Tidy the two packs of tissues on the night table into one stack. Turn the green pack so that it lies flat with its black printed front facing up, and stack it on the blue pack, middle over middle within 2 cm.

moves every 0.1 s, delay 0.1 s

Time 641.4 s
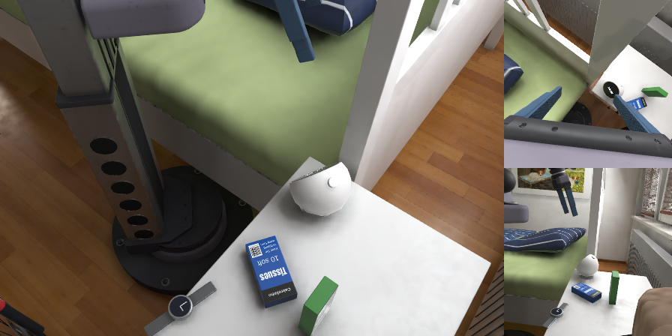C555 R522614396535594493483499401128e446507440

hold
R499501499499499500500
R497502497497496501496
R495504495494493502500
R493507491492490503500
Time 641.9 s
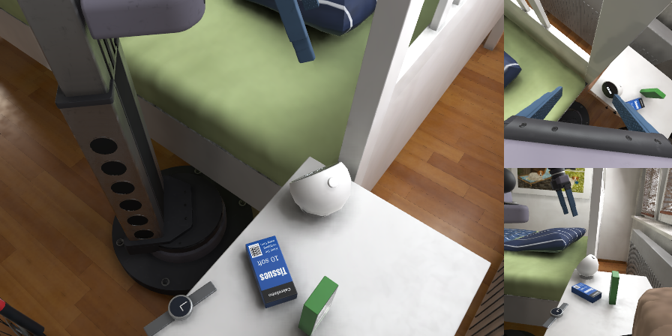C555 R521615395534594492487496401124e446507440

R491509488490487505500
R490509485489486505496
R490509484489486505500
R490509482489486506500
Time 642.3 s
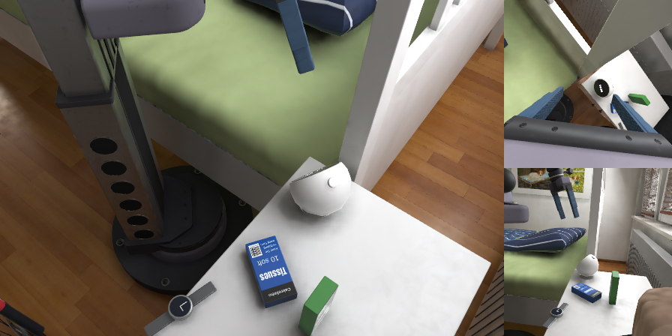C555 R517619390530594484508481402120e447506439

R492509480489485507500
R492510478490485507495
R493510476490486506500
R493509474490486506500
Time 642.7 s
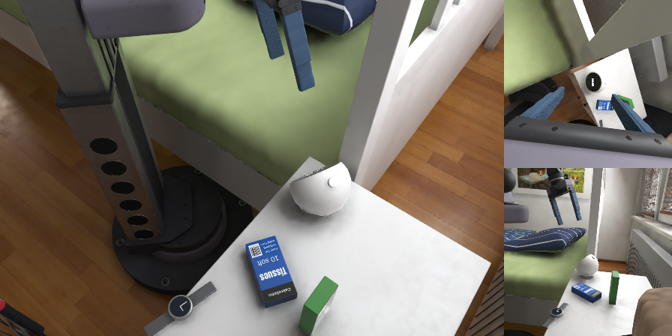C555 R514623382526594477530470409115e451506436

R493509473490485507500
R494509471491485508496
R495509470491485507500
R496509469491485507500
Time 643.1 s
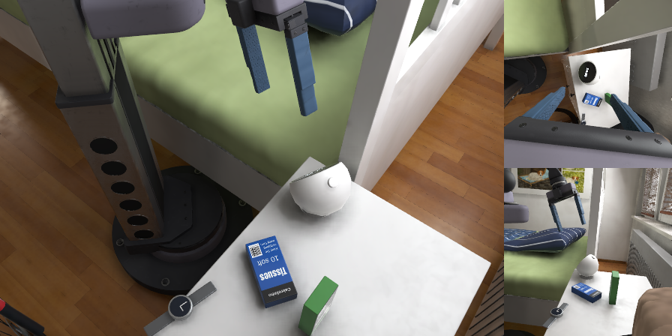C555 R511627369522592469556462426111e458506430

R496509469491485507500
R497508468492484506496
R498508467492484506500
R498507467492485506500
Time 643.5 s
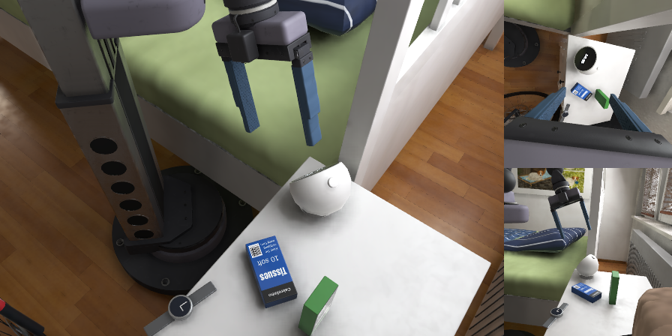C555 R510631357521591464573461444107e464508422

R499507468492484506500
R500507468492484506496
R500507468492484505500
R501506469492484505500
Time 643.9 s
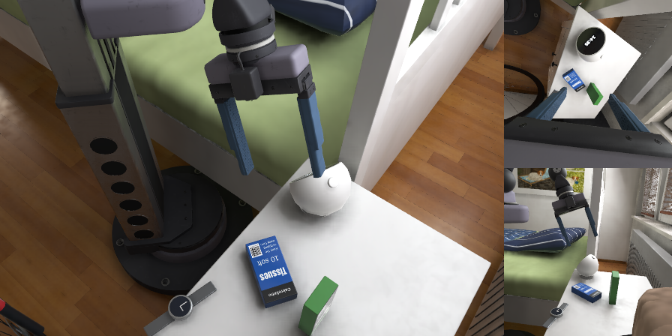C555 R509635343523588459588463469103e468511411

R502505470492484505500
R502505471492483505495
R502505473492483505500
R503505475493484504500
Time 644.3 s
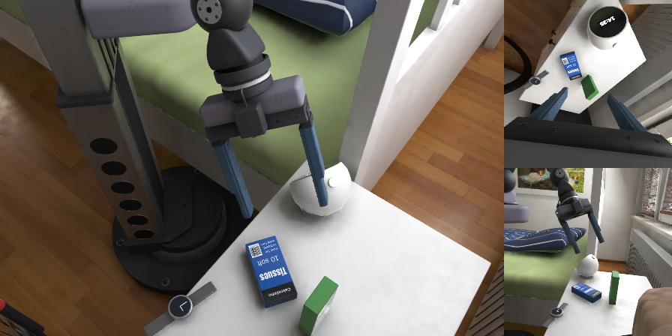C555 R510639329528585455595469501098e470516402

R503505476493484504500
R504506478492483504496
R505506480492483504500
R504505481492484504500
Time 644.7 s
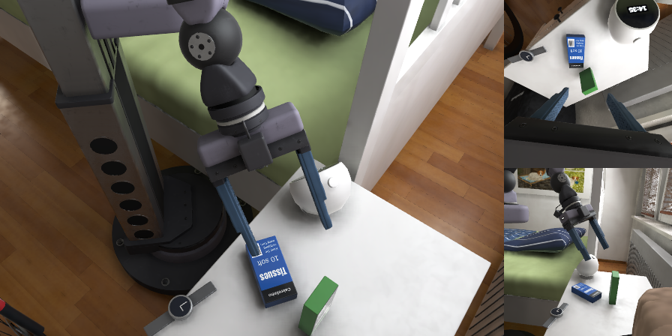C555 R512642319535582454593476529094e470521394

R505505483493484504500
R505505484493483504496
R505506486492483504500
R505506489492483504500
